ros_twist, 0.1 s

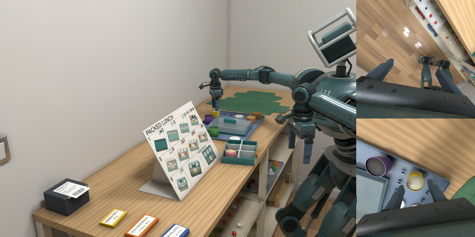R 423 -665 74, -1 -1 -100, 7 -100 1, 60. L 337 328 220, 0 0 -100, 0 -100 0, 110. Base. Camera 841 1389 751, -8 -94 -34, -99 10 -3

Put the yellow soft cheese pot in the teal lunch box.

right_twist: {linear: {x: 0.000, y: 0.001, z: -0.066}, angular: {x: 0.00, y: 0.00, z: 0.00}}
right_gripper: {position: 0.060}
left_twist: {linear: {x: 0.000, y: 0.000, z: 0.000}, angular: {x: 0.00, y: 0.00, z: 0.00}}
left_gripper: {position: 0.110}
cmd_vel: {linear: {x: 0.000, y: 0.000}, angular: {z: 0.00}}
